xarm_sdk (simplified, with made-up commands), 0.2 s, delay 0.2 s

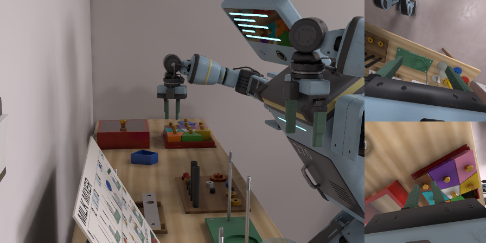R 362 -667 84, 0 0 -100, -90 43 0, 30. L 345 366 258, 0 0 -100, 0 100 0, 110. Base. Camera 902 1390 537, -27 -94 -22, -96 27 1
right.set_servo_cartesian([362.4, -666.9, 84.2, -179.9, 0.1, -115.5])
right.set_gripper_position(235)
left.set_servo_cartesian([345.4, 365.7, 258.1, -180.0, 0.0, -180.0])
left.set_gripper_position(850)
base.move(0.0, 0.0, 0.0)

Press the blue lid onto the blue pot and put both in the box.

right.set_servo_cartesian([307.3, -750.5, 88.3, -180.0, -0.1, -126.0])
left.set_servo_cartesian([345.3, 365.5, 258.2, -180.0, 0.0, -180.0])
base.move(-0.1, 0.0, 0.0)
